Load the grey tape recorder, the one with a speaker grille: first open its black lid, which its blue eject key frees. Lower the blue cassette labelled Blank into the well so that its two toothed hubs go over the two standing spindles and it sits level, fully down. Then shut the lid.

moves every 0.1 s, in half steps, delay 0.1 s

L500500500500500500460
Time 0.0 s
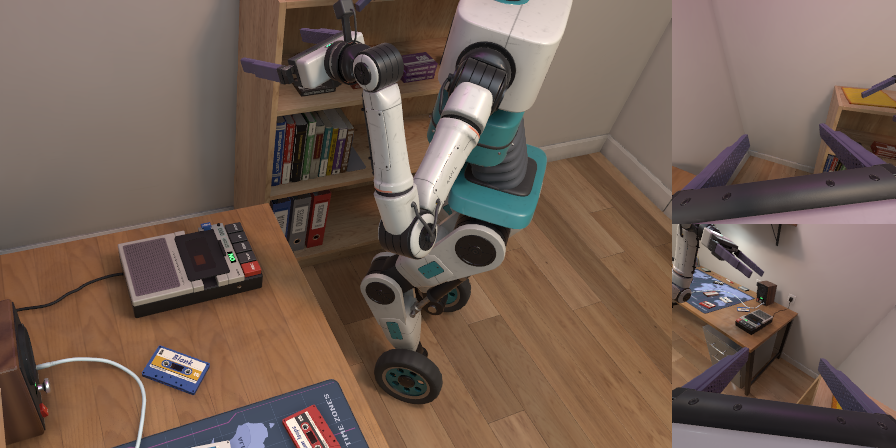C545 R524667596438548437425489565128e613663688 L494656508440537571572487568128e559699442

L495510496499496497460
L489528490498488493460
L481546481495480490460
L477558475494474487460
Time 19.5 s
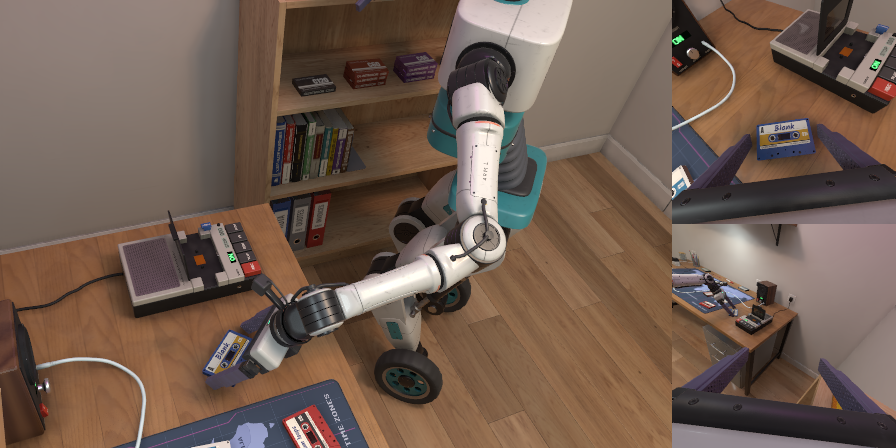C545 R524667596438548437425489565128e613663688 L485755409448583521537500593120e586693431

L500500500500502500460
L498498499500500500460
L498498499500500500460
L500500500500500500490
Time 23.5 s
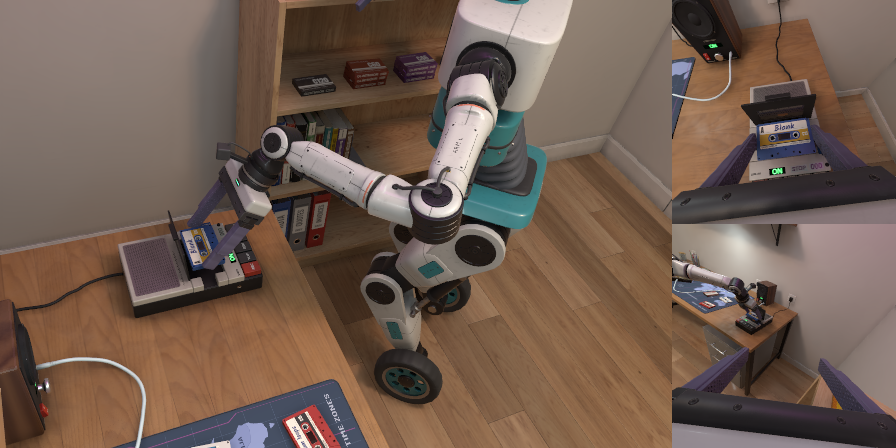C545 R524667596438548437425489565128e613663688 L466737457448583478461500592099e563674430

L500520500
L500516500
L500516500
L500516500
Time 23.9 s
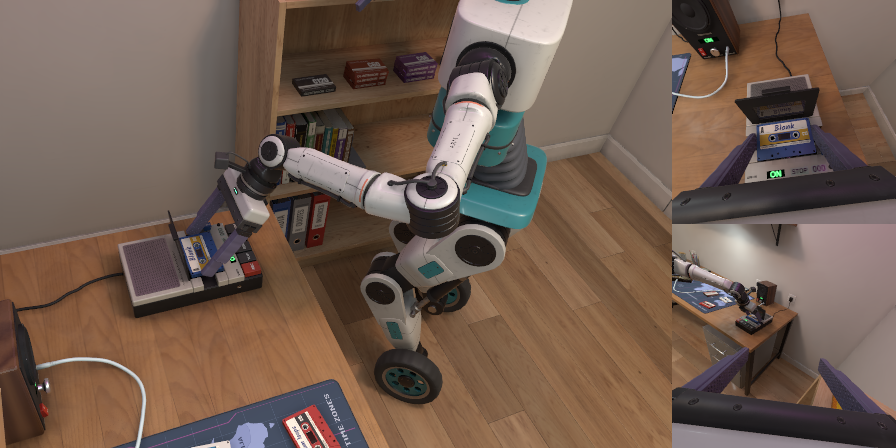C545 R524667596438548437425489565128e613663688 L465742456448583478461500592099e562672430

L500514500
L500510500
hold
hold
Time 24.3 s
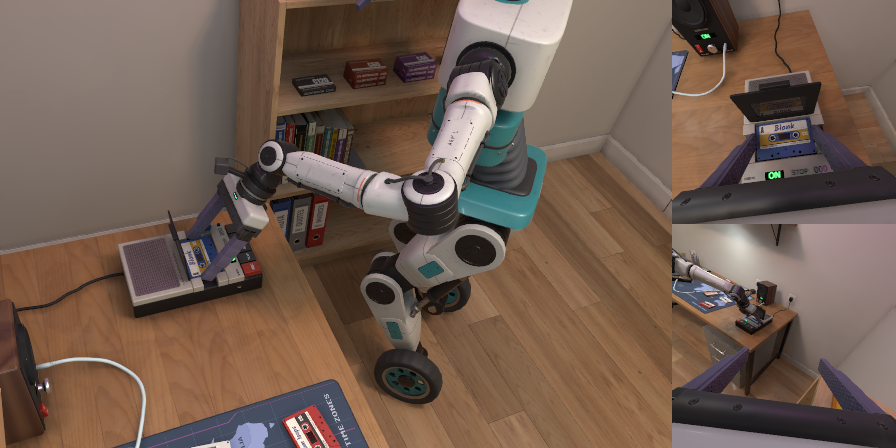C545 R524667596438548437425489565128e613663688 L465744456448582478461500592099e561670431

L500502500500500500510
L500502500500500500508
hold
hold
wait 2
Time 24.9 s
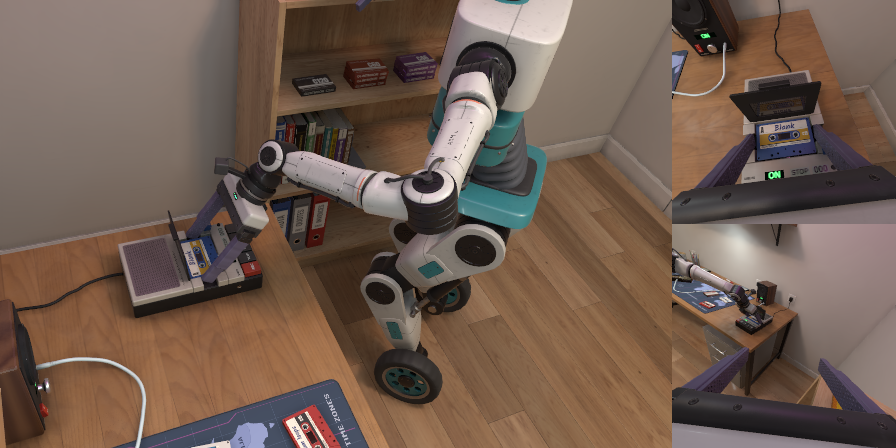C545 R524667596438548437425489565128e613663688 L465745457448583478461500592107e561670431

L500498500
L500480500
L502458501
L502444501
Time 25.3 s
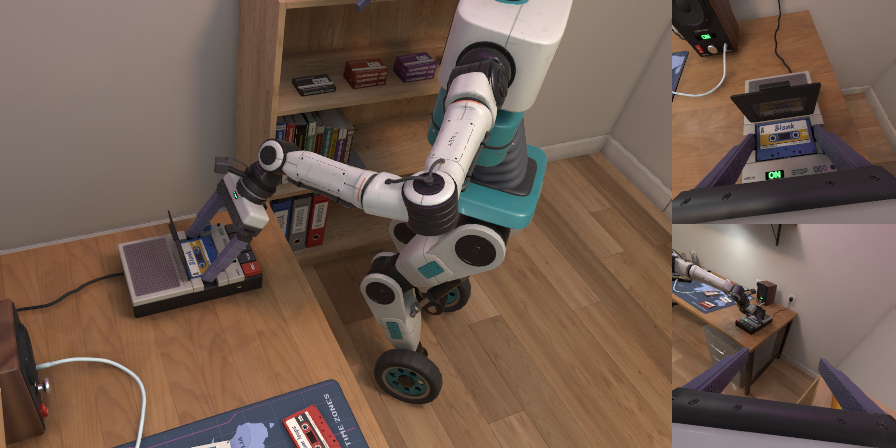C545 R523667596438548437425489565128e613663688 L465743457448582478461500592107e561671431

L498438499500500500460
L491426497500500500460
L482418492499500502460
L460428482
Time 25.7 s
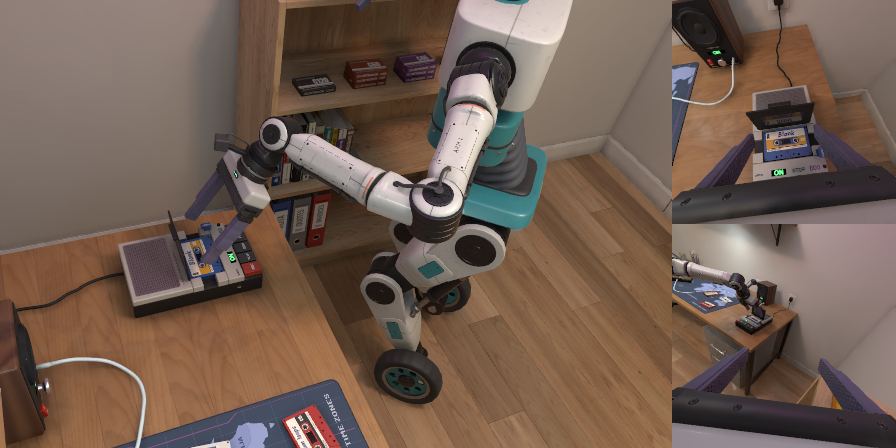C545 R524667596438548437425489565128e613663688 L465729456448583478461500592107e563674430

L439448473
L434482471498498499460
L441510474499500502460
L460530482499500502460
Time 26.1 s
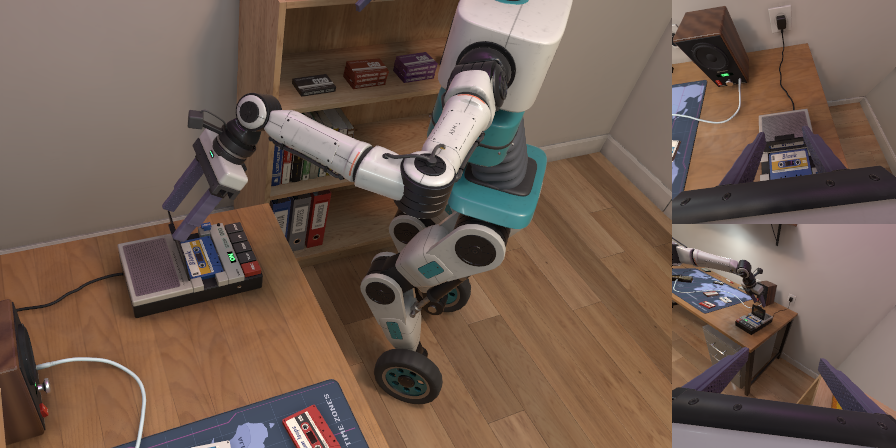C545 R524667596438548437425489565128e613663688 L453718452448582477461500592067e555660433

L480538489499500502460e484486509
L495526496
L500510500502500501460
L499500502500500500471
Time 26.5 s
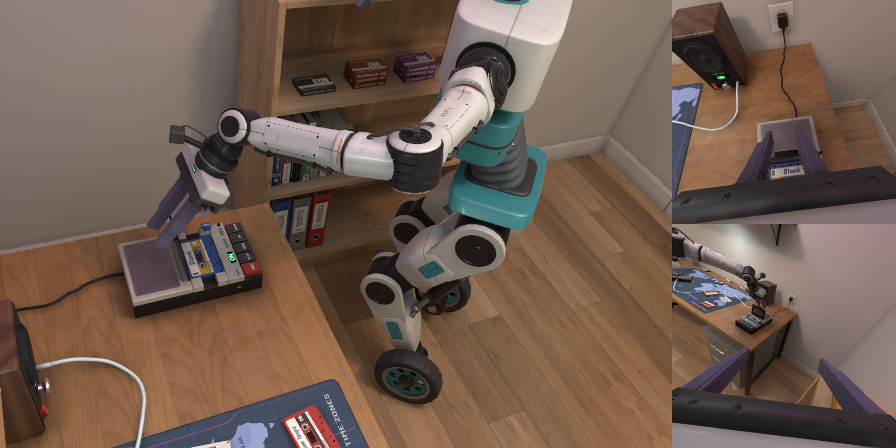C545 R524667596438548437425489565128e613663688 L447724449447582477461500592029e551654435

hold
hold
hold
L520502509
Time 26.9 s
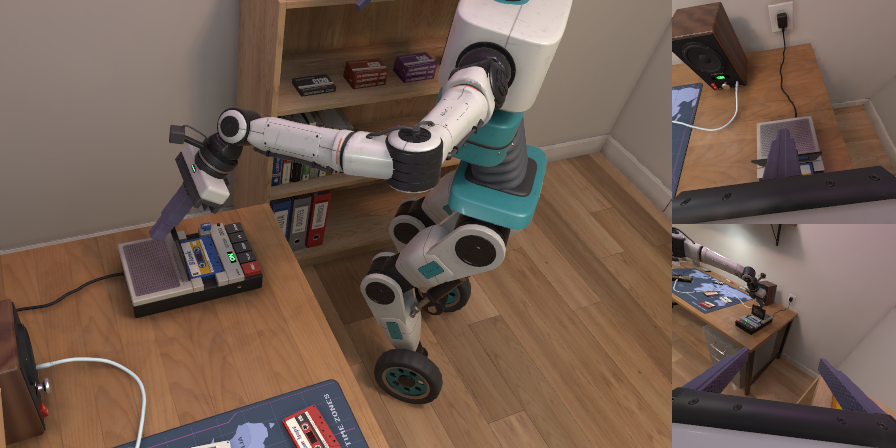C545 R524667596438548437425489565128e613663688 L447724449447582477461500592000e551653435

L540502518
L550502521
L556508523501500498500
L557520526
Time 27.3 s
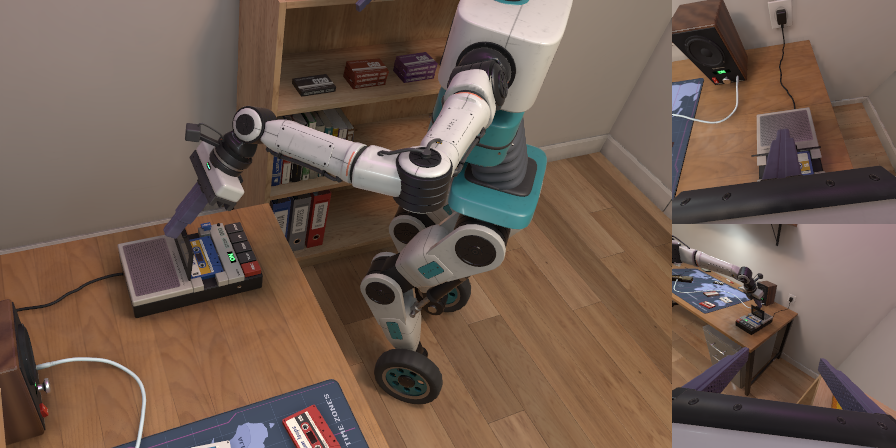C545 R524667596438548437425489565128e613663688 L455724452447582477461500592000e556663432

L553528524501500498500e534548493
L548538521501500496500
L538544517
L528542512
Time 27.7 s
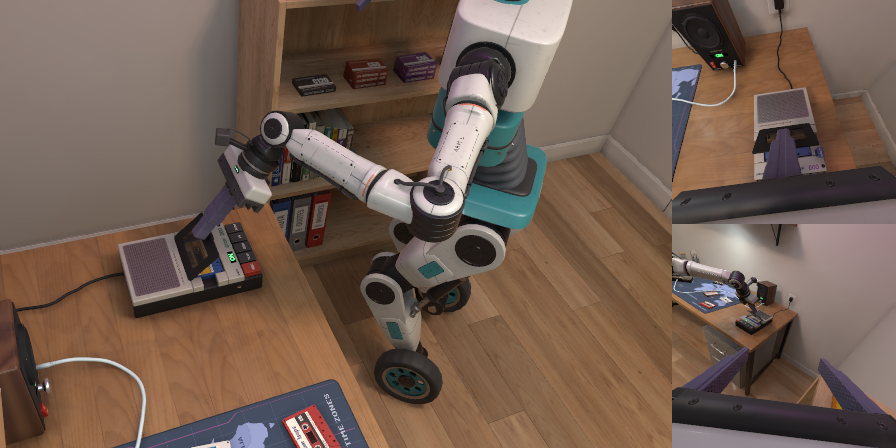C545 R524667596438548437425489565128e613663688 L466730457448583478461500592000e564674430

L518538508501500498500
L511530506
L508522503
L504518501
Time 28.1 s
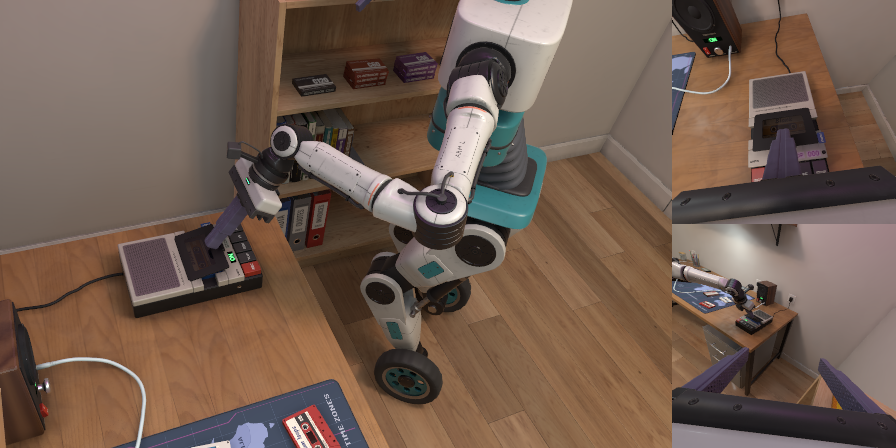C545 R524667596438548437425489565128e613663688 L471738459449583478461500592000e566677430

L502516501
hold
hold
hold
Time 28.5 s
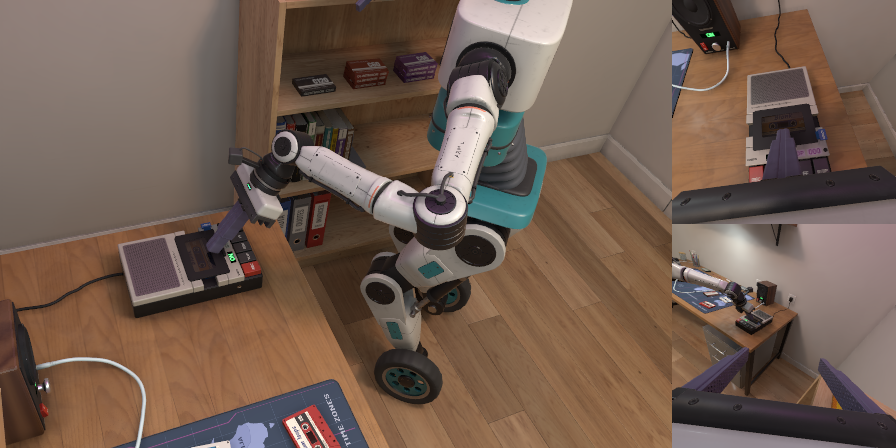C545 R524667596438548437425489565128e613663688 L471741459449583478461500592000e566678430

L504482501
L509456503501500498540
L516436508500500500540
L523426512500500500540
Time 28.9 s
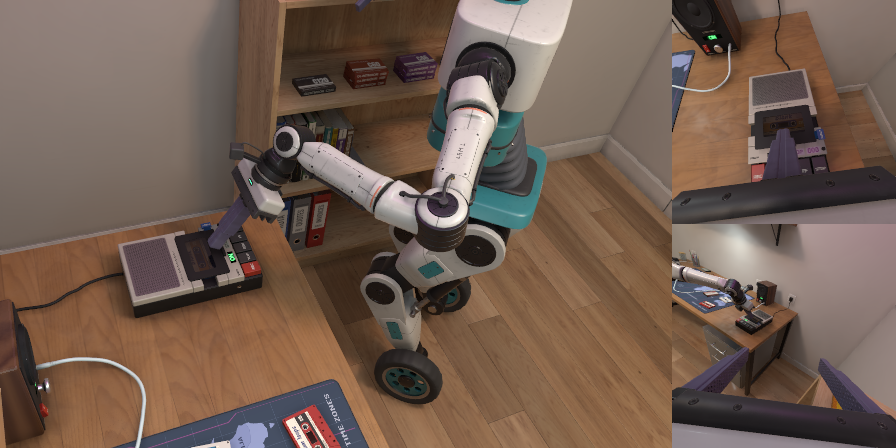C545 R524667596438548437425489565128e613663688 L472736460449583478461500592000e567679430

L527422513500500500540
L530424512500500500540
L524440510500500500540e496492501
L516458508500500500540
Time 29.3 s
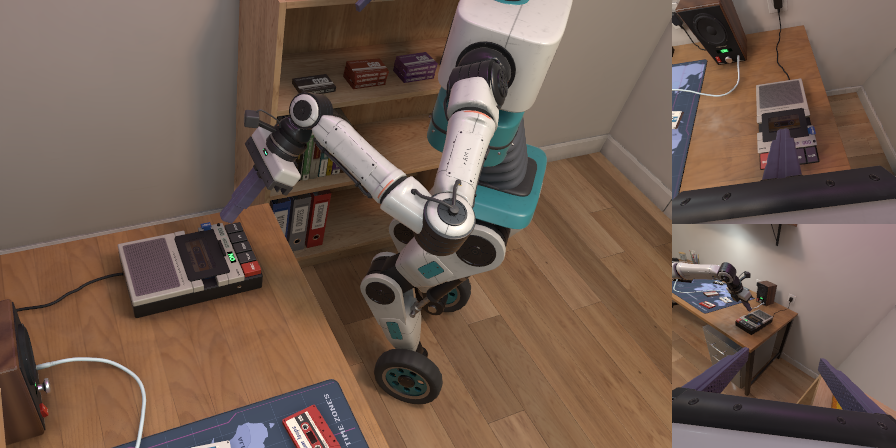C545 R524667596438548437425489565128e613663688 L479719462449583479461500592000e569681430

L508478503500500500540
L502492501500498500540
L500500500499498497540
L500500500501500498540
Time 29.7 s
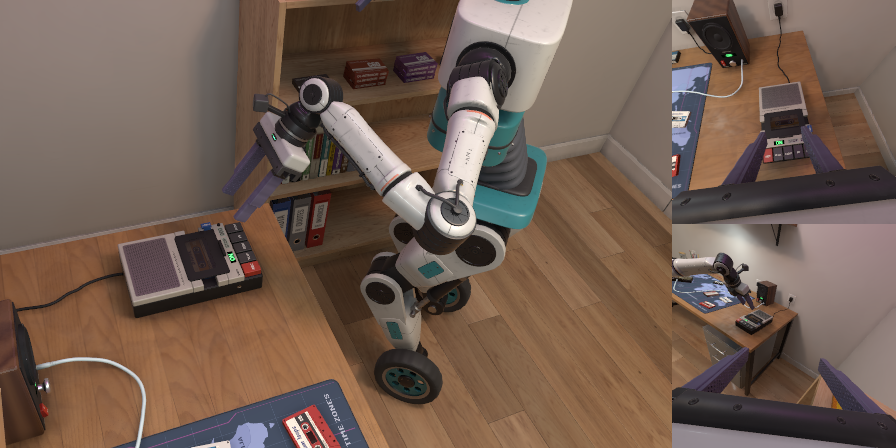C545 R524667596438548437425489565128e613663688 L481713463449583478461500592073e569680430

L500500500500500500535
hold
hold
hold
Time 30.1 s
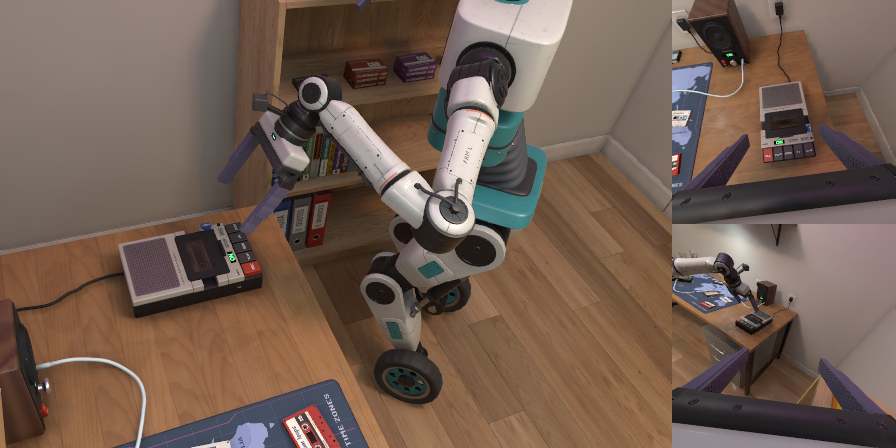C545 R524667596438548437425489565128e613663688 L481713463449583478461500592128e568680430

hold
hold
hold
hold
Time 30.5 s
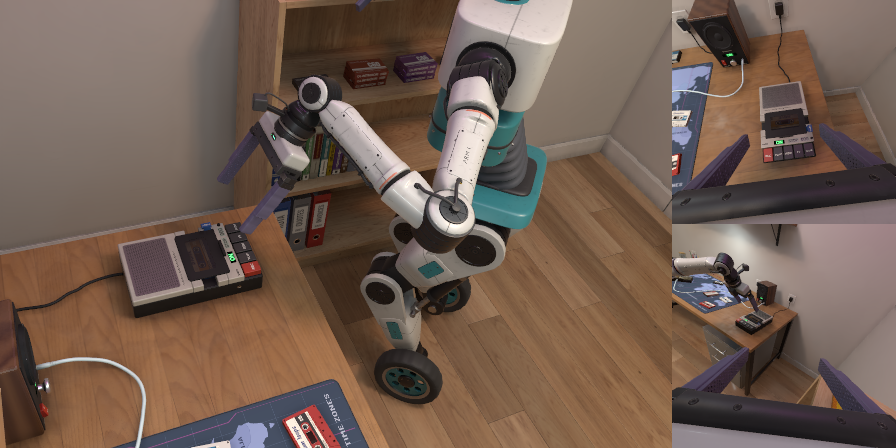C545 R524667596438548437425489565128e613663688 L481713463449583478461500592128e568680430

hold
hold
hold
hold
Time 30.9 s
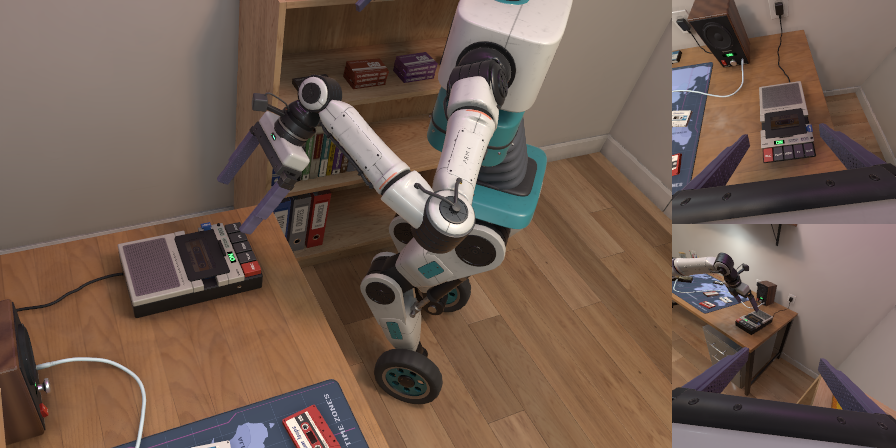C545 R524667596438548437425489565128e613663688 L481713463449583478461500592128e568680430

done
